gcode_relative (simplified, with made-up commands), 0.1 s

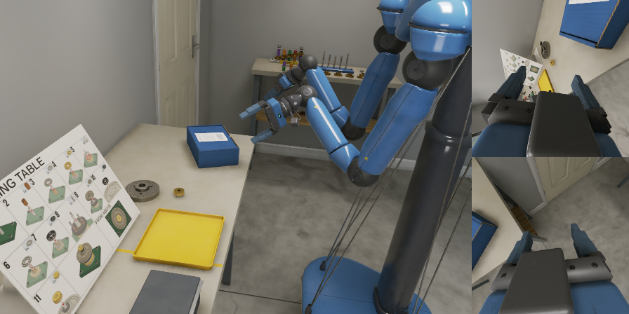R 479 -381 162, 59 -29 -76, -44 -90 0, 80. L 531 50 175, 80 38 -47, -42 -20 -88, 94. Base. Camera 428 1233 666, 11 -88 -45, -99 -15 6

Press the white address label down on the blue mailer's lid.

M2
